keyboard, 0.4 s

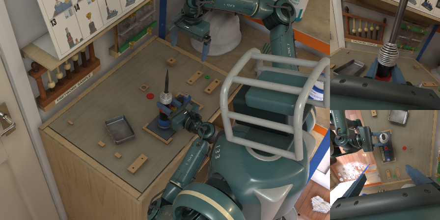R 112 876 1014, 1 100 0, -80 1 60, 110. L 37 1073 954, -70 8 71, 71 0 70, 34. Base. Camera 2101, 3 76 65, 100 -4 0

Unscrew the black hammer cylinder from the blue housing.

L> d1 s3 q13 x8
